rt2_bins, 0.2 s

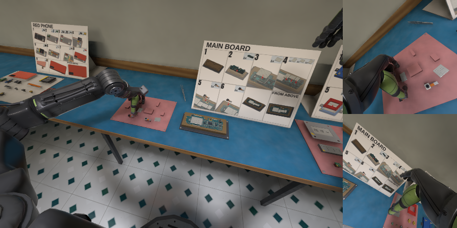R 533 -253 326, 0 0 -100, 100 0 0, 96, tips 15 -12 123, 21 106 124, 4 106 125, -13 107 122, -28 104 102. L 520 299 19, 0 0 -100, -100 -2 0, 42, tips 15 -9 118, 15 -88 123, 7 -44 75, -10 -40 66, -21 -39 60. Base. Head 16 44. Camera 101 23 442, 69 20 -70, 27 -96 0

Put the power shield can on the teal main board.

0 128 128 128 128 128 128 0 128 128 128 128 128 128 128 128 128 128 128 128 128 128 128 128 128 127 128 128 128 183 129 122 124 129 135 119 128 128 128 128 128 128 128 128 128 128 128 128 128 128
